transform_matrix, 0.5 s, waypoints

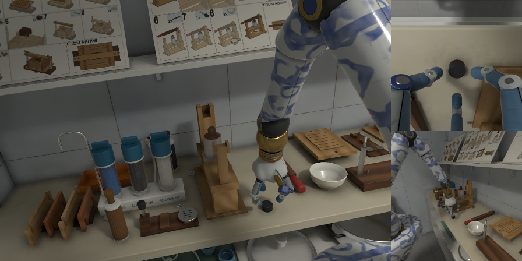R 480 75 49, 16 -1 -99, 54 84 8, 50, tips 0 -33 147, 28 17 147, -28 16 147. Camera -132 354 585, 89 -14 -43, -20 -97 -11
matrix: -0.825 0.542 0.162 0.480 0.547 0.837 -0.014 0.075 -0.143 0.077 -0.987 0.049; gripper: 0.050; thumb: 0.000 -0.033 0.147; index: 0.028 0.017 0.147; middle: -0.028 0.016 0.147

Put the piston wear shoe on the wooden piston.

matrix: -0.825 0.542 0.162 0.479 0.547 0.837 -0.012 0.076 -0.142 0.079 -0.987 0.043; gripper: 0.044; thumb: 0.000 -0.030 0.146; index: 0.026 0.015 0.146; middle: -0.025 0.014 0.146
